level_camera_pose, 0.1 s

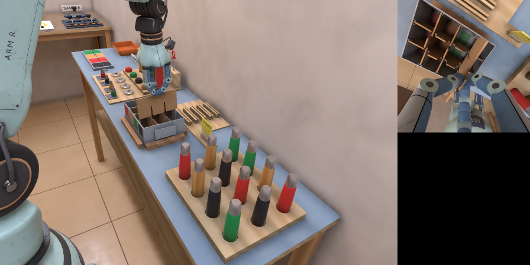R -112 372 756, 3 100 4, 51 2 -86, 0, tips 0 -8 147, 5 5 146, -6 5 146. Base. Camera 518, 3 57 82, 100 -5 0
R472593439503600504551502414000t500500500i500500500m500500500 B500500500

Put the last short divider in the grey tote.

R472595439503600505551503414018t500521487i479485482m522485482
